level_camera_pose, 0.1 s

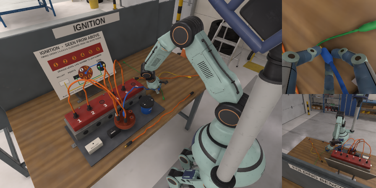R 121 760 835, 33 89 31, -66 45 -60, 19, tips 0 -26 148, 12 7 147, -12 7 146. Base. Camera 1621, 0 69 72, 100 -1 0
R530690459533589531434545440019t500500500i500500500m500500500 B500500500

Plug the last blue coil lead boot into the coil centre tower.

R530690459533589531434545440016t500506499m499501500
